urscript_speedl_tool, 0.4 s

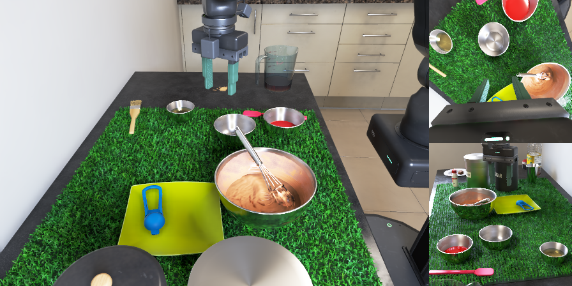R 7 292 649, 0 100 1, 82 0 -57, 52. Camera 509, -1 57 82, 100 2 0

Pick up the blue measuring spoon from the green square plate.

speedl(in_tool([-0.254, -0.014, 0.095, 0.00, -0.01, -1.00]), a=5)
rq_move(135)
